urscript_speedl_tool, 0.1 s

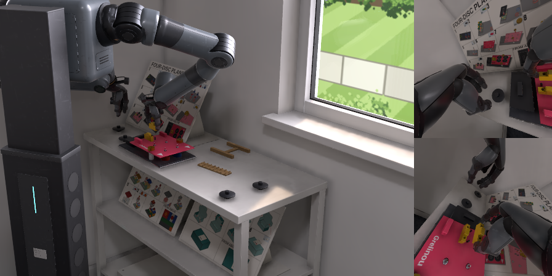R -202 740 2192, 5 99 9, -45 -6 89, 27, tips 16 16 123, 26 74 125, 6 45 63, -14 42 57. L -340 710 2255, 0 100 -1, -22 -1 -97, 28, tips 17 -25 123, 26 -69 124, 6 -70 125, -13 -41 66. Base. Camera 849, 0 34 94, 100 0 0

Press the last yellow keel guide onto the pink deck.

speedl(in_tool([0.000, 0.000, 0.000, 0.00, 0.00, 0.00]), a=5) # right
rq_move(224) # right
set_thumb([0.000, 0.000, 0.000]) # right
set_index([0.000, 0.000, 0.000]) # right
set_middle([0.000, 0.000, 0.000]) # right
set_ring([0.000, 0.000, 0.000]) # right
speedl(in_tool([0.007, 0.003, 0.005, 0.00, 0.00, 0.00]), a=5) # left
rq_move(180) # left
set_thumb([0.000, 0.000, 0.000]) # left
set_index([0.000, 0.000, 0.000]) # left
set_middle([0.000, 0.000, 0.000]) # left
set_ring([0.000, 0.000, 0.000]) # left
set_base([0.000, 0.000, 0.00])
